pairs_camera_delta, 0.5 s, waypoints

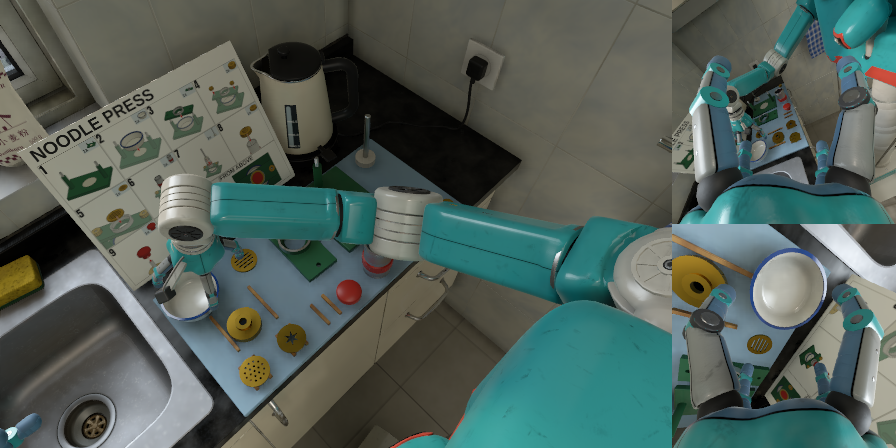R -230 74 762, -19 44 88, -43 -84 33, 123, tips 0 -68 123, 68 0 123, 0 68 123, -68 0 123. L -247 221 375, 80 -42 43, 59 41 -69, 126, tips 0 73 123, 73 0 123, 0 -73 123, -73 0 123. Base. Camera 771, -1 -55 -83

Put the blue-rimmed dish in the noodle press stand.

R: position x=-33 y=+33 z=-6 rotation rx=-2.3 ry=+0.4 rz=-0.1 grip=+1 thumb thumb_x=+0 thumb_y=-1 thumb_z=+0 index index_x=+0 index_y=+0 index_z=+0 middle middle_x=+0 middle_y=+1 middle_z=-1 ring ring_x=+0 ring_y=+0 ring_z=+0 | L: position x=+0 y=+0 z=+0 | base forward=+0 left=+0 turn_left=+0.0
